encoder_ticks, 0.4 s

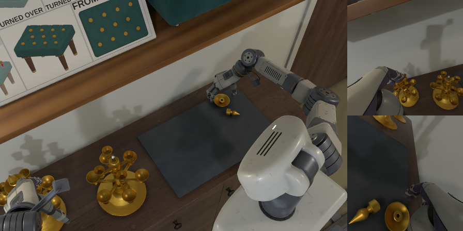R joints 34 56 -35 66 99 -68 -72, 549 -436 53, 0 0 -100, 50 87 0, 79, tips 15 0 124, 24 94 126, 6 94 126, -10 40 66, -22 39 59. L joints 85 84 -34 113 105 -96 41, 400 361 521, 0 -34 -94, -100 0 0, 96, tips 15 12 123, 21 -106 124, 4 -106 125, -13 -107 122, -28 -104 102. Torso joints 750. Base. Camera -28 391 1351, 41 -39 -83, -68 -73 1
2438,2691,1650,2802,3170,1272,1234,79,15,0,124,24,94,126,6,94,126,-10,40,66,-22,39,59,3012,3008,1664,3330,3246,961,2518,96,15,12,123,21,-106,124,4,-106,125,-13,-107,122,-28,-104,102,750,0,0,2048

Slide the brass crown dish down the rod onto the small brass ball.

2425,2669,1650,2770,3166,1288,1206,79,15,0,124,24,94,126,6,94,126,-10,40,66,-21,39,59,3012,3009,1664,3330,3246,961,2518,96,15,12,123,21,-106,124,4,-106,125,-13,-107,122,-28,-104,102,750,0,0,2048
